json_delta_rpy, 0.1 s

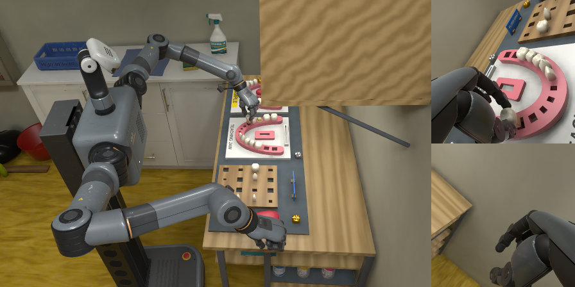R 539 -429 330, 0 -1 -100, 100 -1 0, 13, tips 17 26 123, 25 66 125, 6 44 75, -13 40 67. L 537 408 93, 1 0 -100, -69 72 -1, 10, tips 17 -28 123, 25 -63 125, 6 -45 64, -14 -43 57. Camera 473 -1008 1270, -6 73 -69, 100 -1 -9

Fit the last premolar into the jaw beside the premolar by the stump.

{"right": {"grip": 0.14}, "left": {"position": {"x": -0.1, "y": -0.3, "z": -1.7}, "rotation": {"roll": 0.0, "pitch": 0.3, "yaw": 0.8}, "grip": 0.00}}
